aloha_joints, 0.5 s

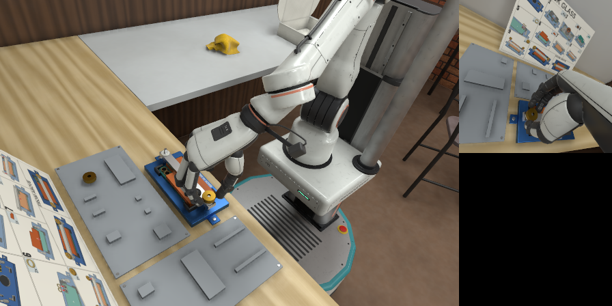R joints -15 -13 128 -49 48 50, 526 51 68, -1 -1 -100, 91 -42 0, 30, tips 21 41 176, 34 92 178, 8 92 178, -14 57 93, -30 56 84. Torso joints 323. Base. Camera 837 395 616, -53 -52 -67, -77 63 12
[-0.260, -0.221, 2.227, -0.853, 0.839, 0.866, 0.22, 0.021, 0.041, 0.176, 0.034, 0.092, 0.178, 0.008, 0.092, 0.178, -0.014, 0.057, 0.093, -0.030, 0.056, 0.084, 0.323, 0.000, 0.000, 0.000]

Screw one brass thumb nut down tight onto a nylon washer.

[-0.089, -0.273, 2.273, -0.266, 0.567, 0.039, 0.22, 0.021, 0.041, 0.176, 0.034, 0.091, 0.178, 0.008, 0.092, 0.178, -0.014, 0.056, 0.093, -0.030, 0.056, 0.084, 0.323, 0.000, 0.000, 0.000]
